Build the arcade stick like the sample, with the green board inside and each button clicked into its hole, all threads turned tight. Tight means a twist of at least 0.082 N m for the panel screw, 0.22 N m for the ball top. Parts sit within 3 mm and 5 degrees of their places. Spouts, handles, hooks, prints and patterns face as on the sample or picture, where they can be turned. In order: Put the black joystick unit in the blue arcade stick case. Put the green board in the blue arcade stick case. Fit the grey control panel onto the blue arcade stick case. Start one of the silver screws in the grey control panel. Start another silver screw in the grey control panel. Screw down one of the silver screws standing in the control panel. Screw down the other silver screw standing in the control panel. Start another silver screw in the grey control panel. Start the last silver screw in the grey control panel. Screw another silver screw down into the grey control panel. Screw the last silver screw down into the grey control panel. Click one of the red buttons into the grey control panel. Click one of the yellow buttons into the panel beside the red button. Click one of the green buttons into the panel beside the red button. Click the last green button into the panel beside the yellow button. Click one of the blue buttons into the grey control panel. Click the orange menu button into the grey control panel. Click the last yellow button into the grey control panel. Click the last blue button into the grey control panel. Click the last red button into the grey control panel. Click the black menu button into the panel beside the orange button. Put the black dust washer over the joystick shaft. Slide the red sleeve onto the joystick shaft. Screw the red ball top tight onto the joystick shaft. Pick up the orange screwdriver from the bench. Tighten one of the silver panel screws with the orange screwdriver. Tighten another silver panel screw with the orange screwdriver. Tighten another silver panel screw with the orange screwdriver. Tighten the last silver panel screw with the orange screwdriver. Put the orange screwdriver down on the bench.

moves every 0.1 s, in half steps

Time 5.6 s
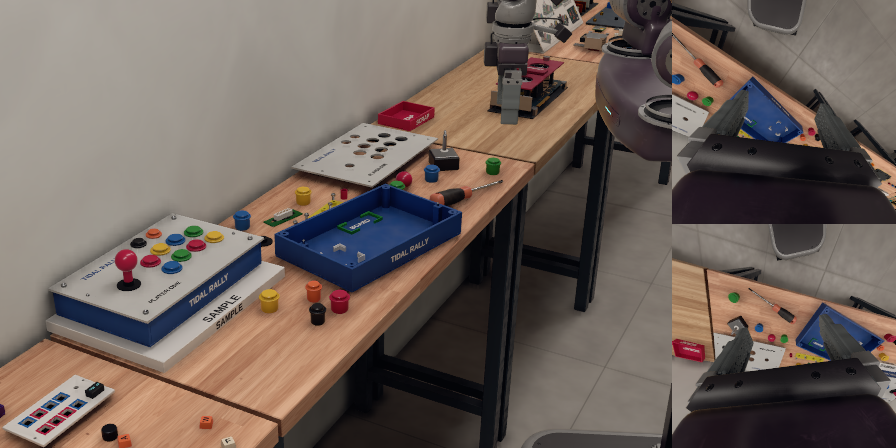C526 R585640719500600500491500400094e631532723 L574644659499600500490500400094e616534641

R502498499 L502498499
R502504499 L502504499
R503518500e500518500 L503518500e498518501
R503536500e500536500 L503536500e500536500
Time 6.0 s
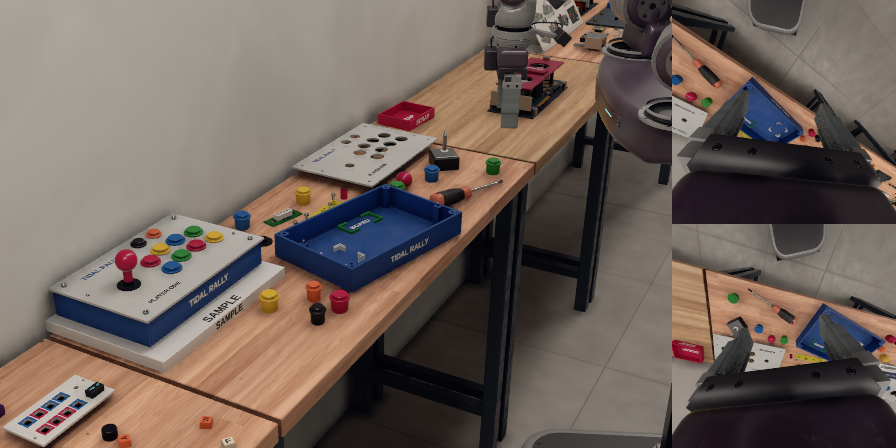C526 R585643719500600500491500400094e630534723 L574647659499600500490500400094e616536641

R502546499e500546500 L502546499e500546500
R500544500e497544500 L500544500e498544501
R502538499e500542500 L502538499e502542499
R502526499e508534501 L503526500e508532497
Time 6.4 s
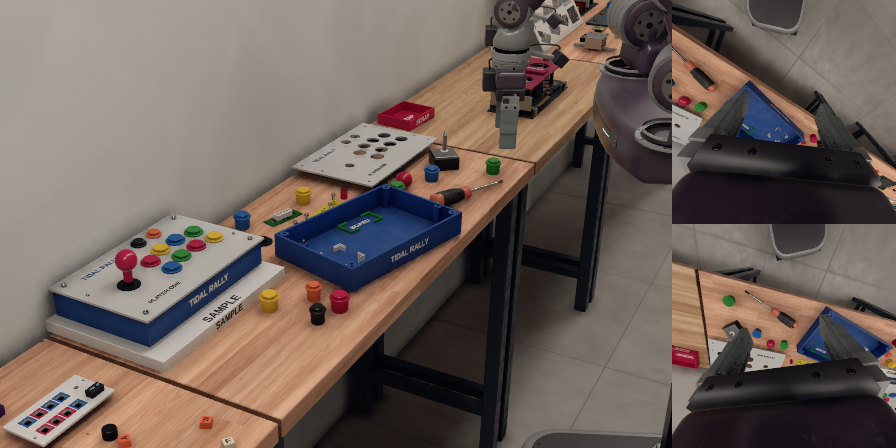C526 R585653719500600500491500400094e630543723 L574656658499600500490500400094e616545641

Re507516500
hold
hold
hold
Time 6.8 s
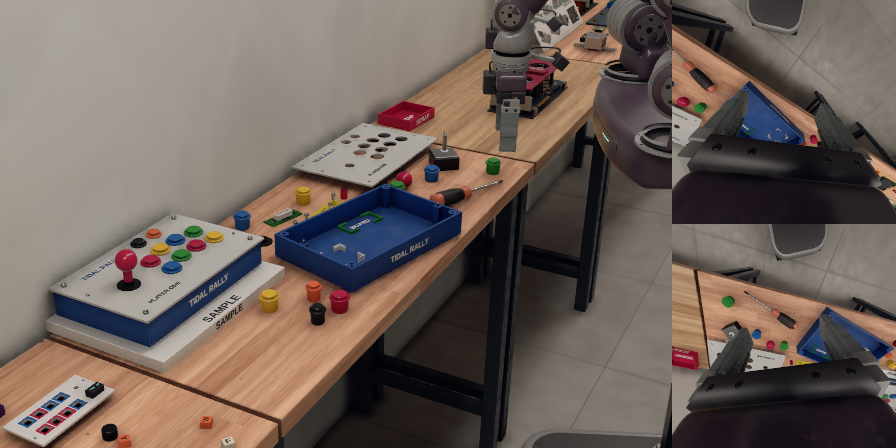C526 R585653719500600500491500400094e631545723 L574657659499600500490500400094e616547641

hold
B501501498
L502498499 B507506492
B516513483
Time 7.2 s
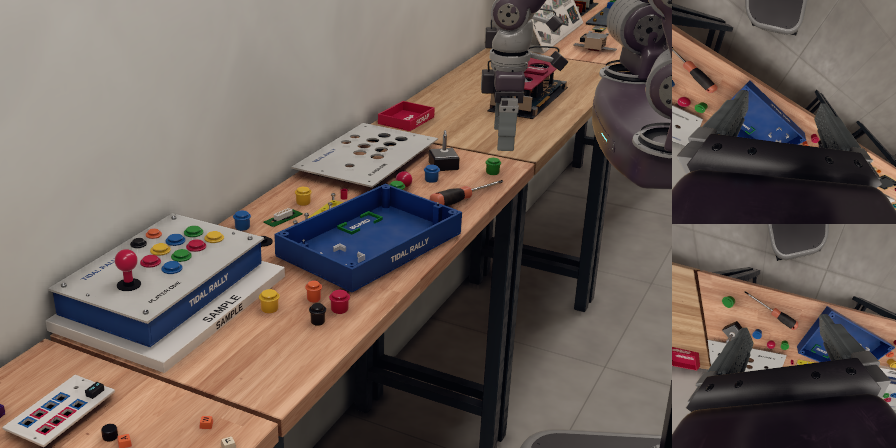C526 R585653720500600500490500401094e630545722 L573656659499600500489500401094e615547640

B526520473
R491500494 B534527463
B541532455
B547536449
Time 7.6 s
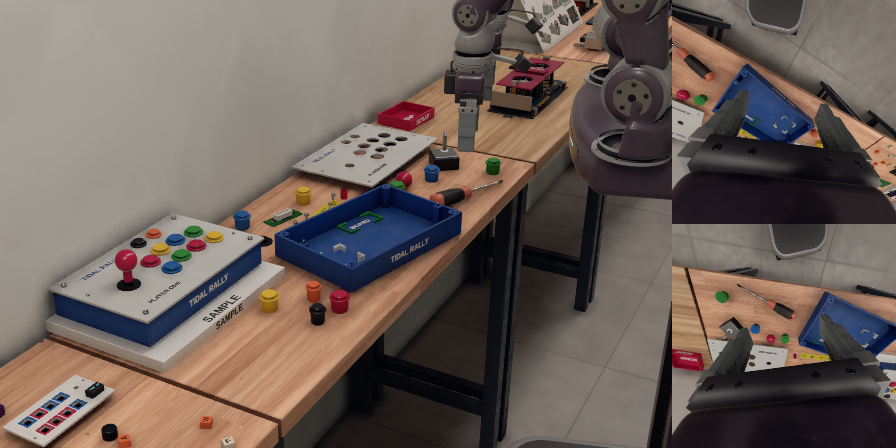C526 R573653718500600500479500402094e620545716 L554657658499600500478500403094e597547636

B551539445
B553540443
B553540443
B551538445
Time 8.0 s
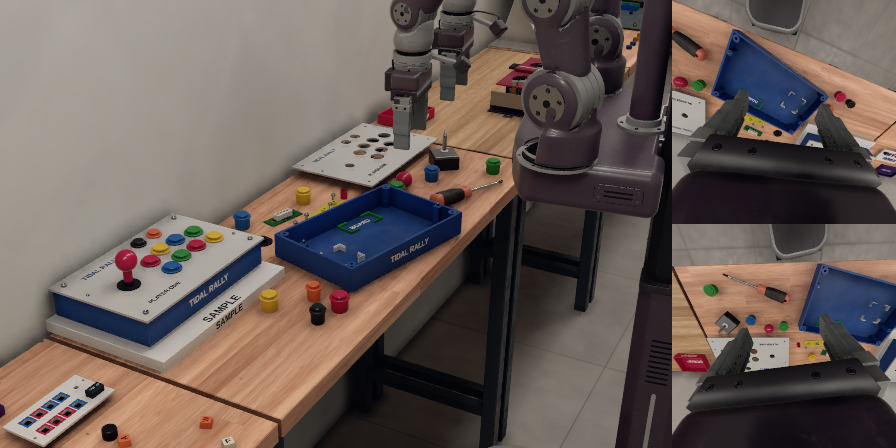C526 R557653717500600500463500407094e604545708 L528657662499600500462500408094e567547633

B547535449
B541531455
B534527463
B525520472
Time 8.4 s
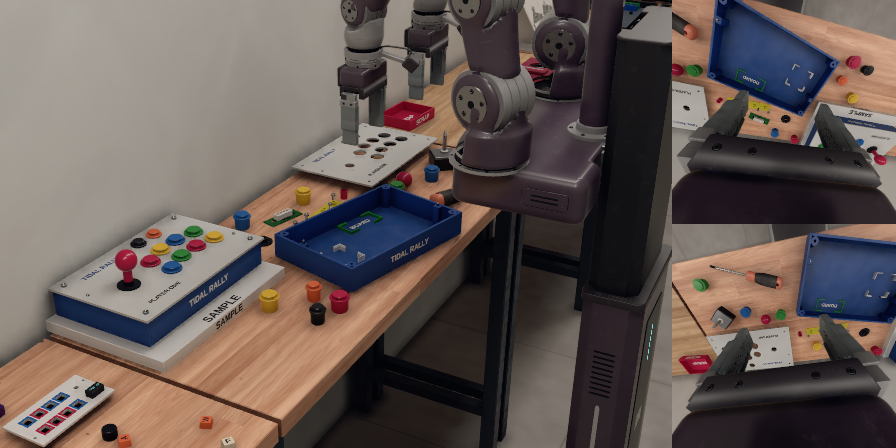C526 R544653720500600500451500413094e589545704 L509657669500600500451500413094e543547635

B516513482
hold
hold
hold
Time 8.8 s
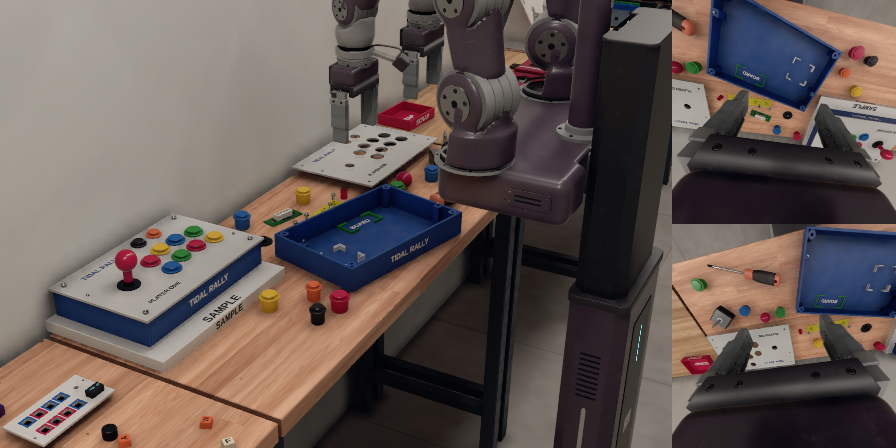C526 R543653720500600500449500414094e586545704 L507657670499600500449500414094e538547635

R511512522500514500483 B501500499
R513530545500530500500
R518546566500536500500
R528554579500538500500
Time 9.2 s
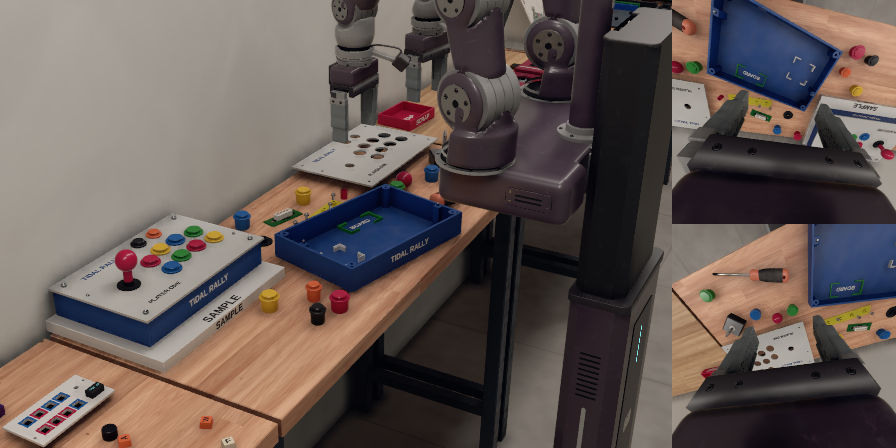C526 R546660731500600499433499426077e582547709 L506657670500600500448500414094e537547636

R536556587503538500500
R541558587503536500500
R538558586503536500500
R535558586503538500500
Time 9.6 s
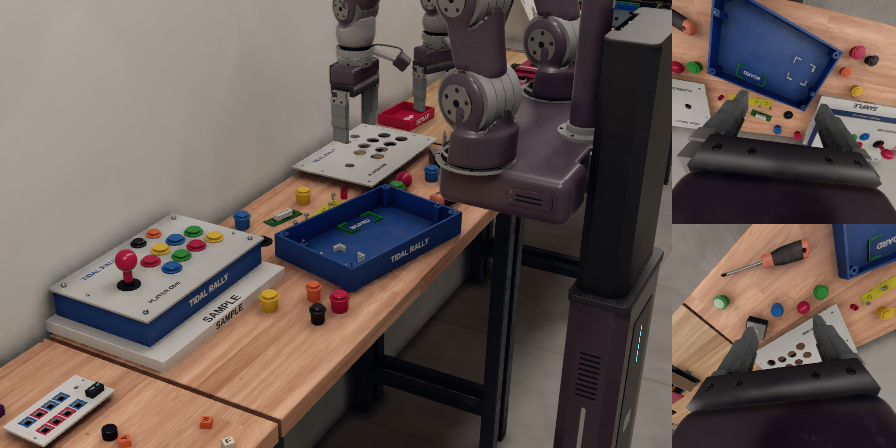C526 R553672749499600499416499446077e577554724 L507657670499600500448500414094e537547636

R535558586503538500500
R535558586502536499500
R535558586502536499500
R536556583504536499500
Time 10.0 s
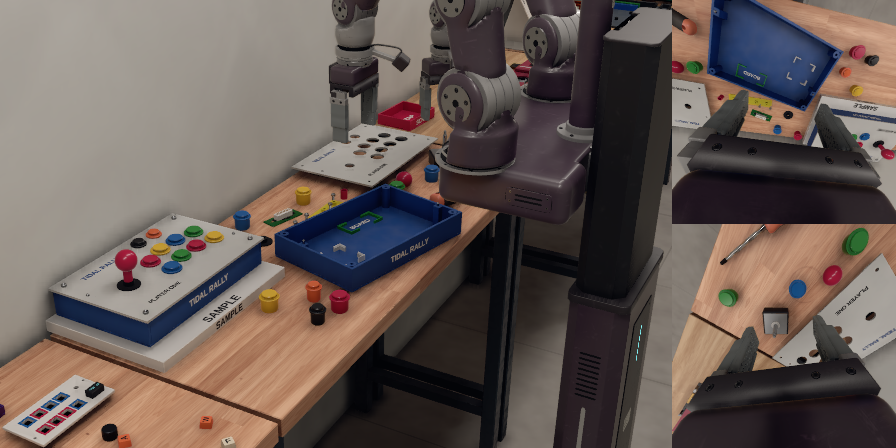C526 R560685768499600499405499470077e576564741 L507657670499600500448500414094e537547636

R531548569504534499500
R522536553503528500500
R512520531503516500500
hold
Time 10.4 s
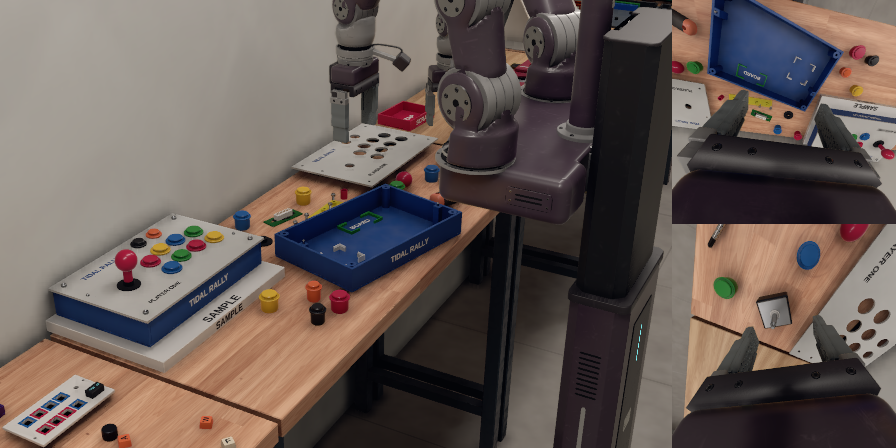C526 R563692778499600500401499486077e577573750 L507657671499600500448500414094e537547636

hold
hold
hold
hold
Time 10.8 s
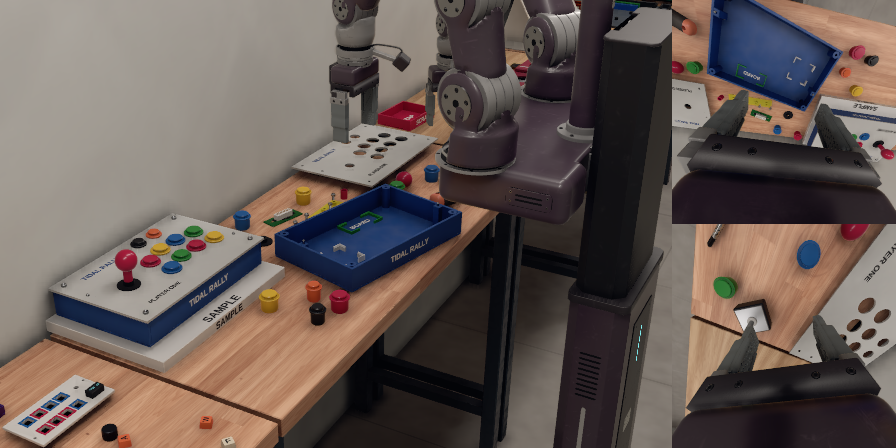C526 R563692777499600501401499486077e577573750 L507657670499600500448500414094e537547636

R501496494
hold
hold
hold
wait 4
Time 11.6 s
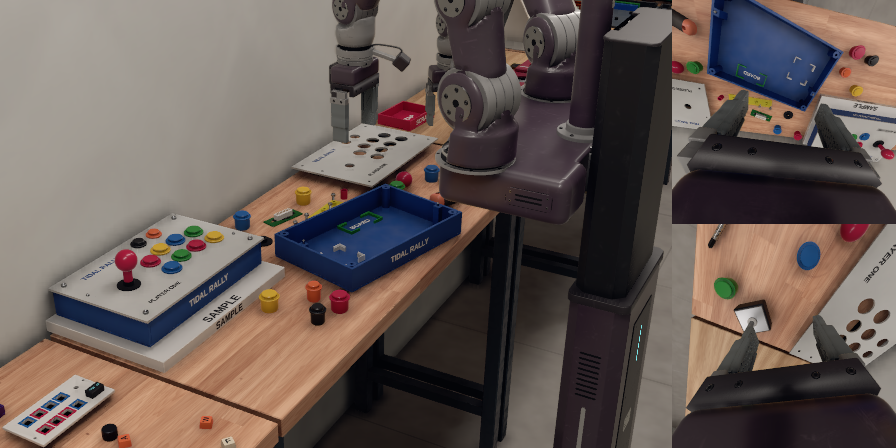C526 R563691777499600501401500486077e577572750 L507657670499600500448500414094e537547636

hold
R520492503
R540488511
R562490517
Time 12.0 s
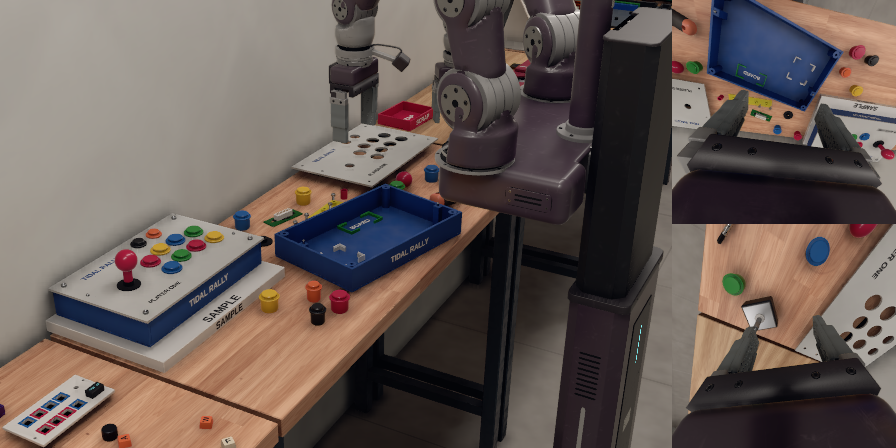C526 R569690779499600501401499486077e580571751 L507657670499600500448500414094e537547636

R571496520499500498500
R558510515
R536524508
R516520501
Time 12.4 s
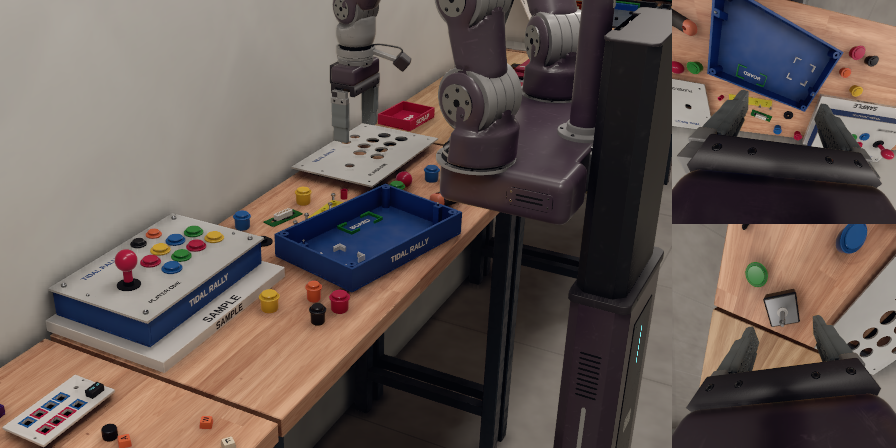C526 R579693782500600500401500486077e587573754 L507657670499600500449500414094e537547636

R506506498502498499500
hold
hold
hold
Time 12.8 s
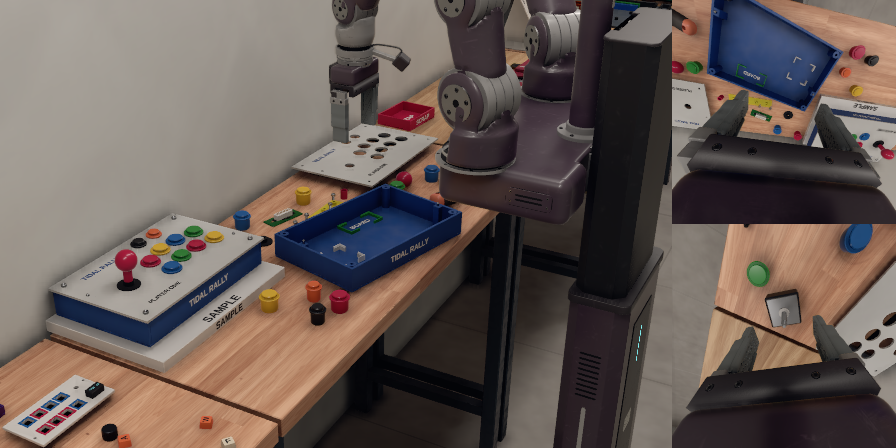C526 R579694782500600500401500485077e587574755 L507657670499600500448500414094e537547636

hold
R499518498
R499540498
R499556496
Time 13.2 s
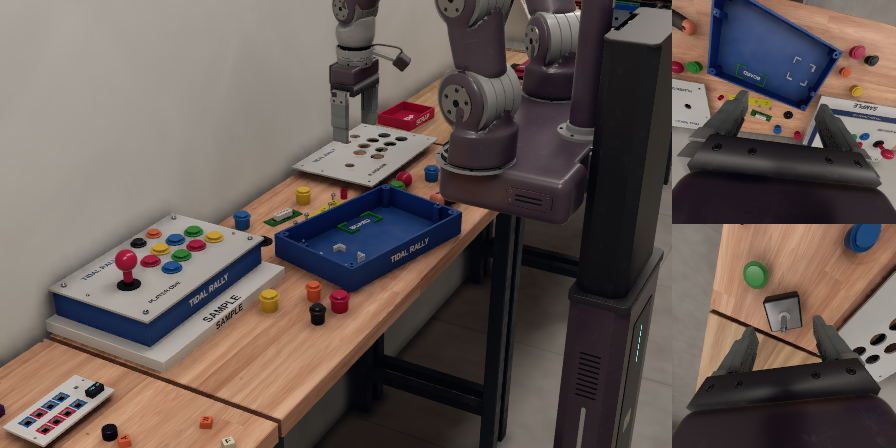C526 R579699782500600500401500485077e587577757 L507657670499600500448500414094e537547636

R500560497
R500556497
R502546496
R502532496
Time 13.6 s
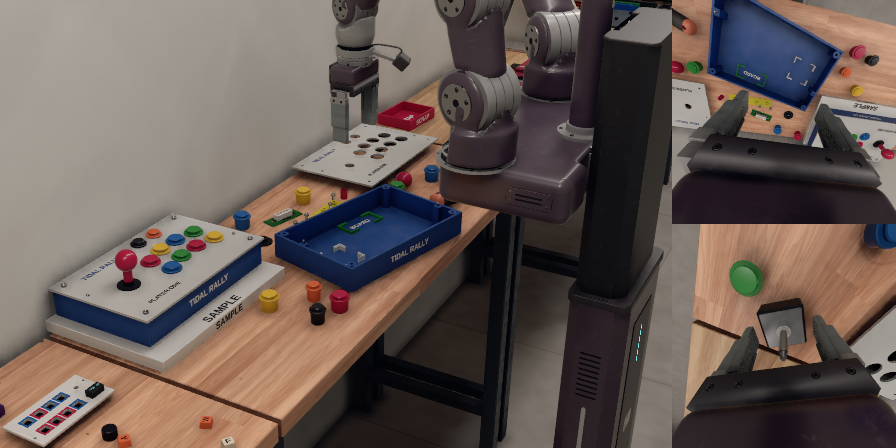C526 R579711782500600500401500485077e585587762 L507657671499600500448500414094e537547636

R502522496
R500514497
R500510497
hold
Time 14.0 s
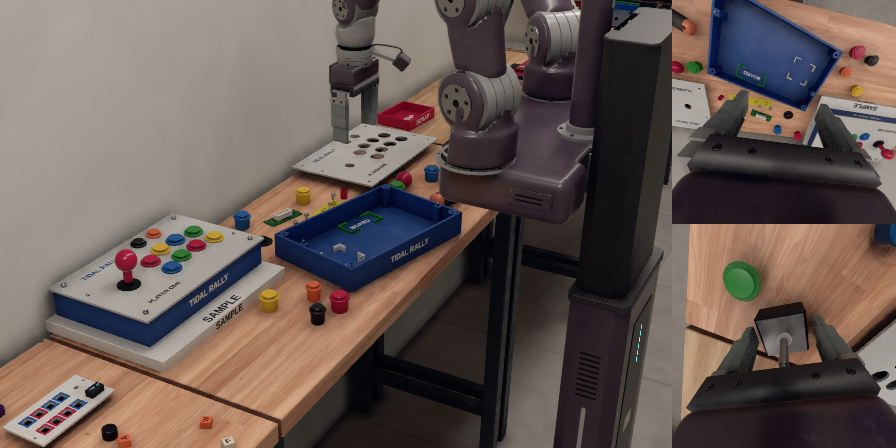C526 R579714782500600500401500485077e585591764 L507657670499600500448500414094e537547636

hold
hold
R500496497500500500460
R500498497500500500460
R500498497500500500460
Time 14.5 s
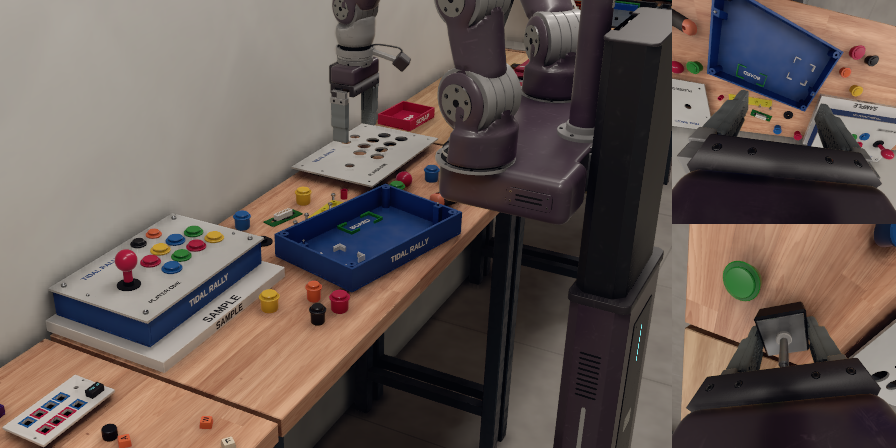C526 R579714782500600500401500485059e585591764 L507657670499600500448500414094e537547636

R500498497500500500490
R500488497500500500490 L497498485
R500470497500498500490 L490500463
R495442489501494502500 L483502436
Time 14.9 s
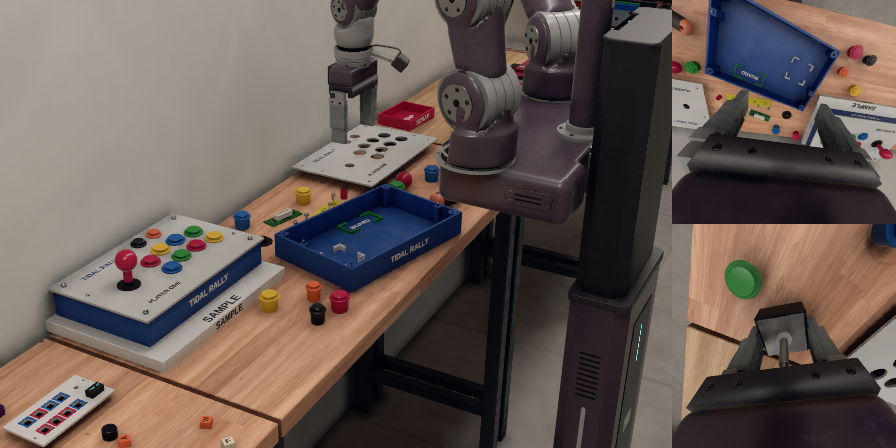C526 R579712783500600500401500485060e585589763 L506657668499600500448500414094e537547634

R488416477500490500500 L474502410
R474412457500488500500 L469502394
R457426435500488500500 L469502389
R445450418500488500500 L467504390
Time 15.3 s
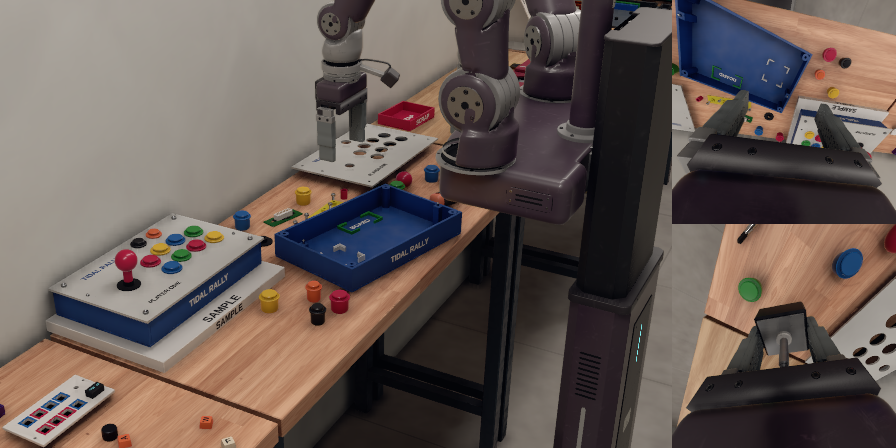C526 R574696774500600501403500477060e582574752 L500658647500600501448501414094e537545626

R441474409497488500500 L465504392
R439488403497486500500 L467504390
R438494402498486501500 L467502390
R438496402498486501500 L469502389
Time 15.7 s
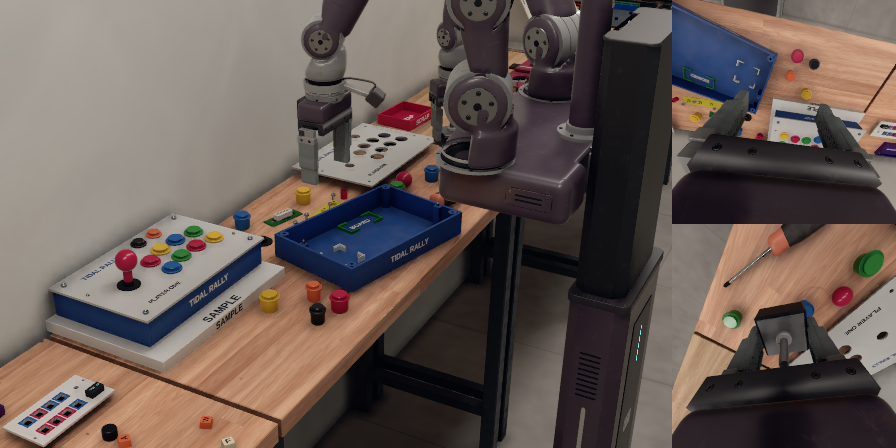C526 R561693754500600501405501468060e572569741 L492658625500600501448501414094e534546619

R438498402498488501500 L469504389
R438498402498488501500 L467504390
R438498402498488501500 L467504390
R438496402500486500500 L471502402
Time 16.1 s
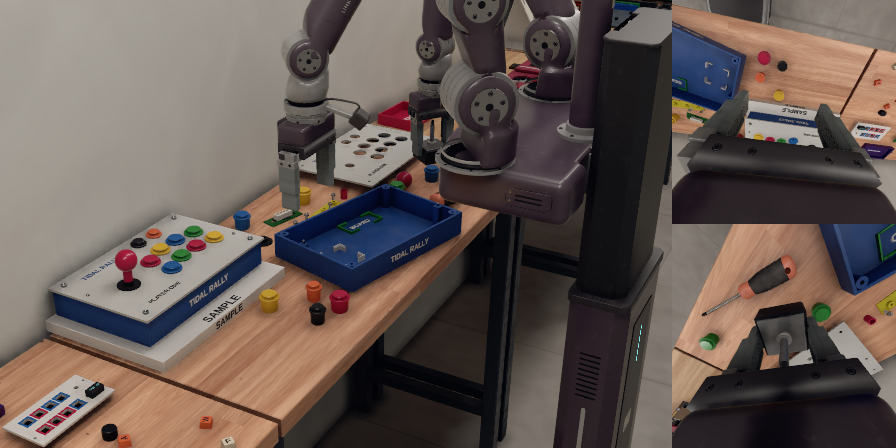C526 R548693734500600500409500459060e559568727 L485659602500600501448501414094e528548610

R438496402500486500500 L478502422
R436496403498488501500 L488500449
R439498403498488501500 L496498478
R439500403498486501500
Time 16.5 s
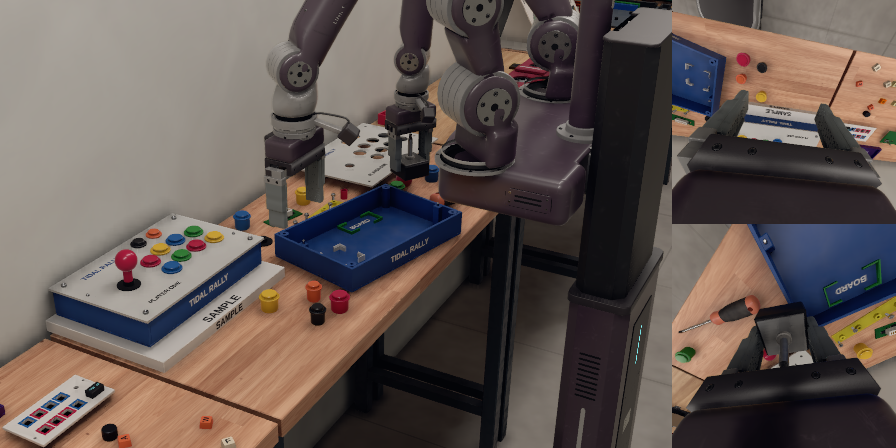C526 R535693713501600501413501451060e551569710 L482660591500600500448500414094e525549606

R438500404498486501500 L503498500
R438498402498488501500
R438498402498488501500
R438498402497488502500
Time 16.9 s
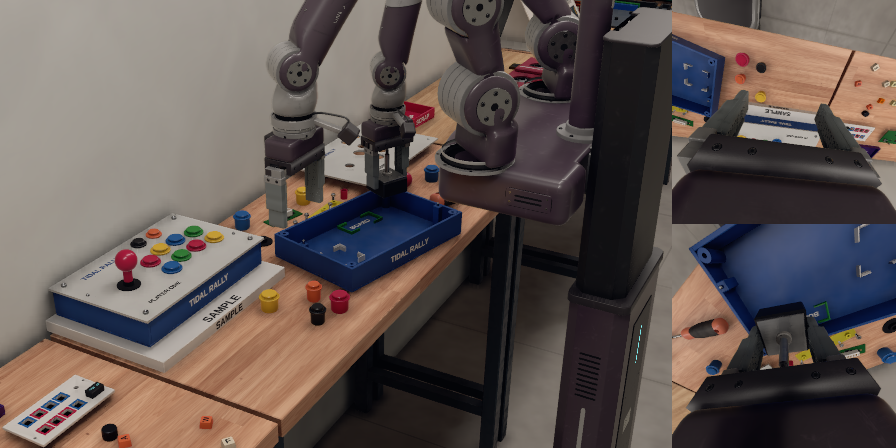C526 R522693693501600501418501443060e546571694 L482660591500600499448499414094e525549606

R439500403497488502500
R439500403498486501500
R439504403498486501500
R440516408498486501500
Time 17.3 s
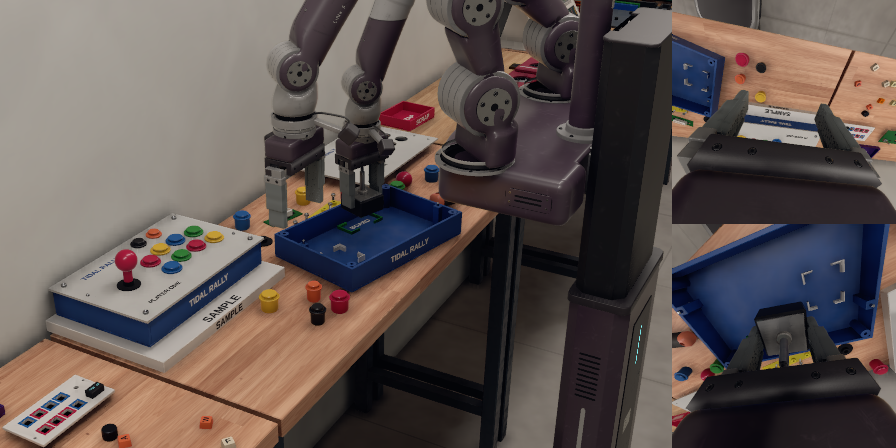C526 R509693673501600501424501435060e542577681 L482660591500600499448499414094e525549606

R444534412498488501500
R458548432498488501500
R478554459498490504500
R493542483498492504500
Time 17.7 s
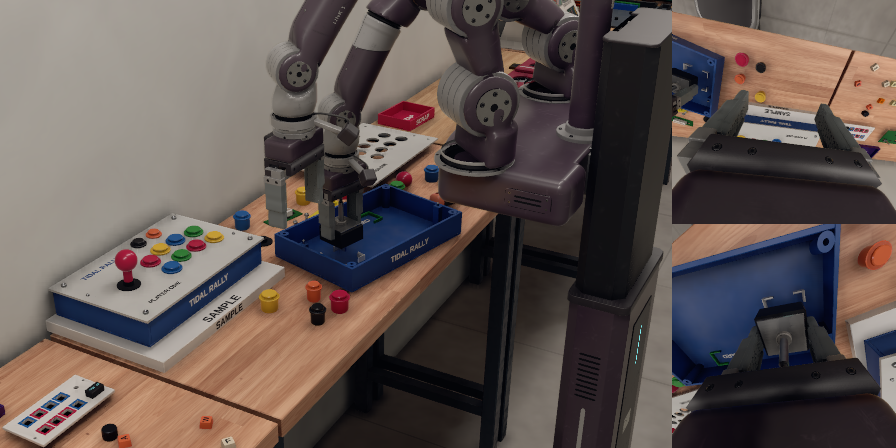C526 R500702658500600500429501429060e537589672 L482660591500600499448499414094e525549606

R499520496
hold
hold
hold
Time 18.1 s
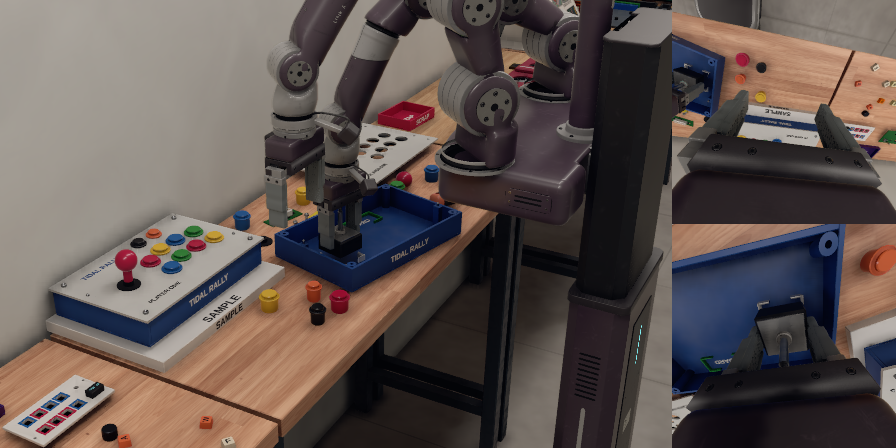C526 R500705658499600500431499428060e536592672 L482660591500600499448499414094e525549606

hold
hold
R502496503 L506496501
hold
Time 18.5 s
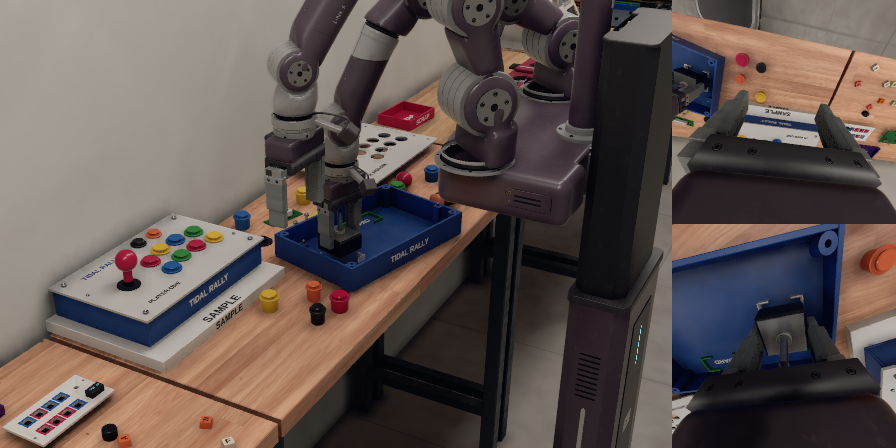C526 R500705658499600500431499428060e536592672 L482660591500600499448499414094e525549606

R504498502
hold
hold
R503496500
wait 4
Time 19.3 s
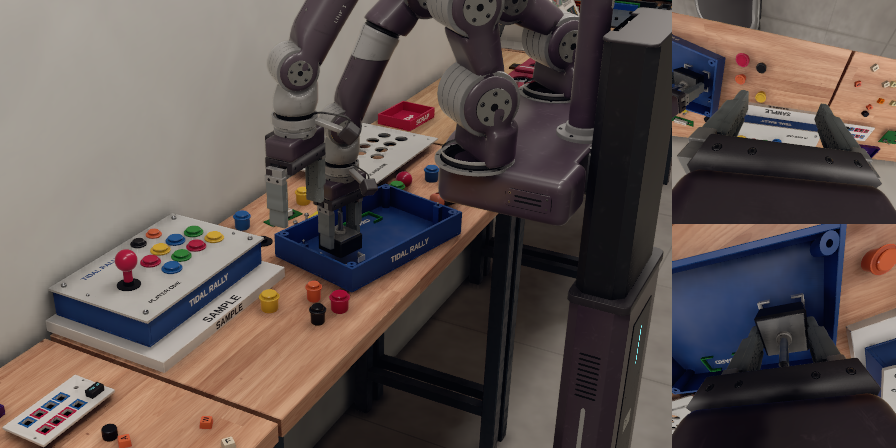C526 R500705658499600500431499428060e536592672 L482660591500600499448499414094e525549606

R501502502
R501508502502500499500
R501512502
R500512500
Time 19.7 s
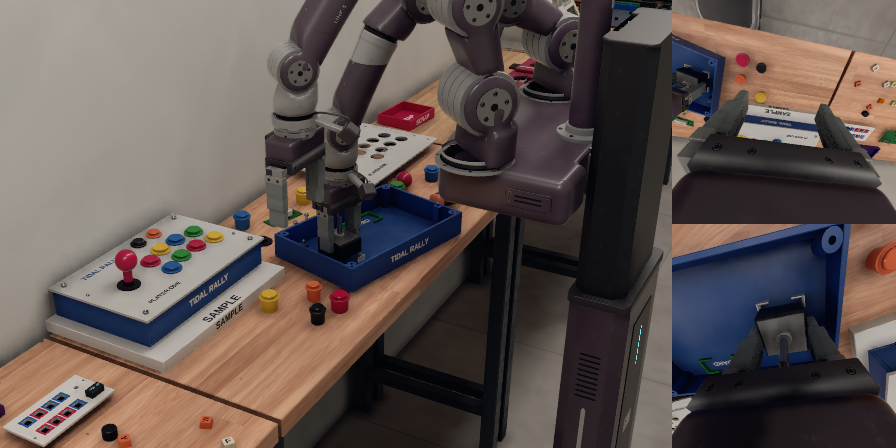C526 R499708658500600501431501428060e535593672 L482660591500600499448499414094e525549606

R503512500
R503510500
R503512500
R503514500
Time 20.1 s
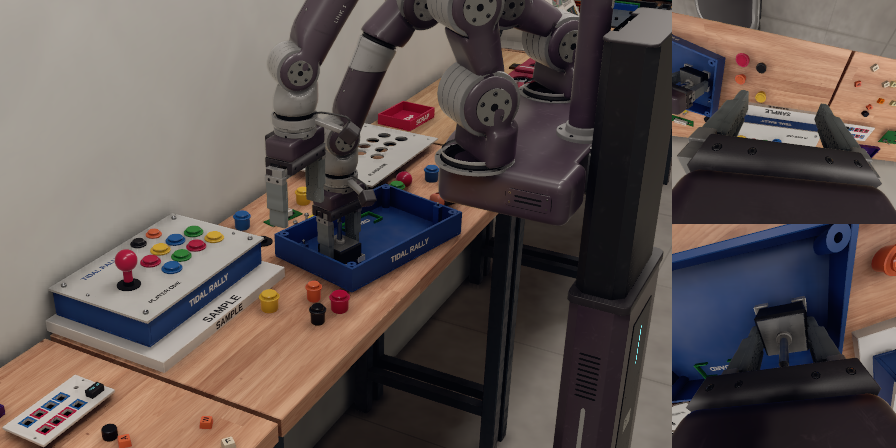C526 R499711658500600501431501428060e534596671 L482660591500600499448499414094e526549606

R504510502
hold
hold
R504502502500500500511
hold
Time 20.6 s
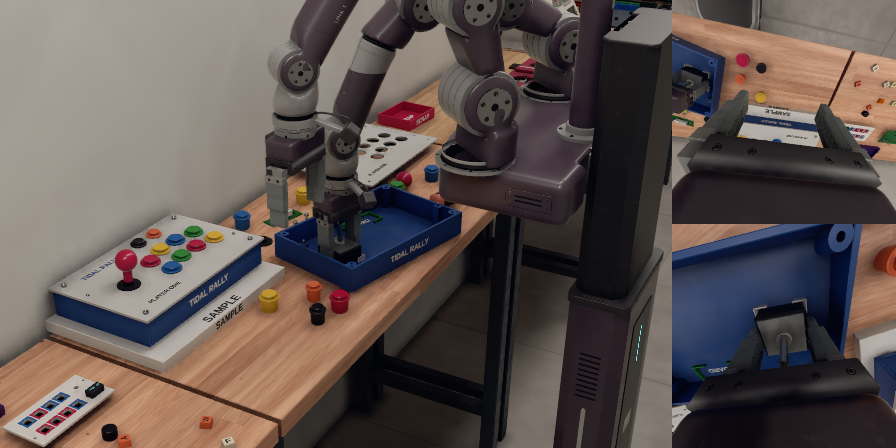C526 R499712658500600500431500428065e534597671 L482660591500600500448499414094e525549606

hold
L503496500
R503496500
R503480500
